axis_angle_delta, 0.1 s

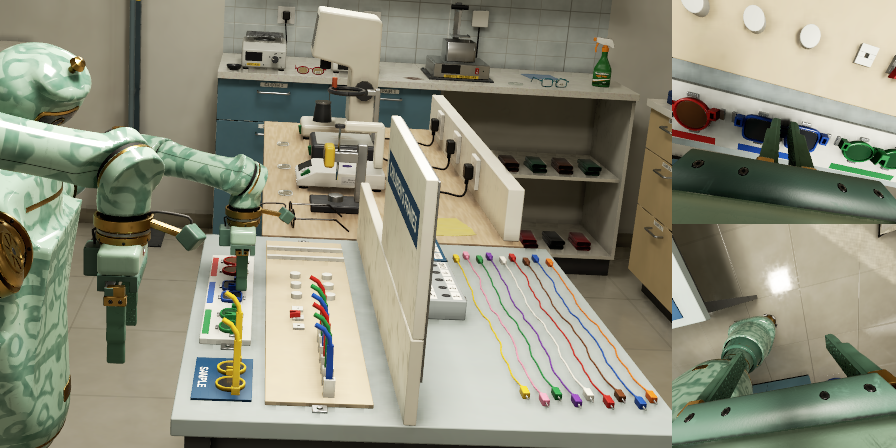R 286 -379 228, 0 0 -100, 0 -100 0, 110. L 420 397 26, 1 0 -100, 3 -100 0, 12. Base. Camera 439 -1661 751, 7 96 -28, 100 -6 6

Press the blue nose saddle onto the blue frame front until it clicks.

right position: 0.1 0.0 0.0
left position: -0.1 0.0 -0.8; gripper: 0.0
base: 0.0 0.0 0.0
